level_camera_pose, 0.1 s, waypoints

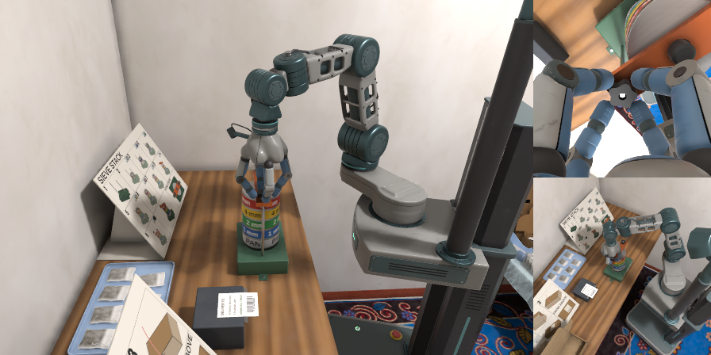R 2 472 807, 0 100 0, 98 0 21, 32, tips 0 -25 157, 26 0 158, 0 26 158, -26 0 158. Base. Camera 1529, 1 47 88, 100 -2 0
R500618452500600500598500521032t500500500i500500500m500500500r500500500 B500500500

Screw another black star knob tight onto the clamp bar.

R500618452500600500593500538010t500517492i475500487m500474486r525500487 B501500500
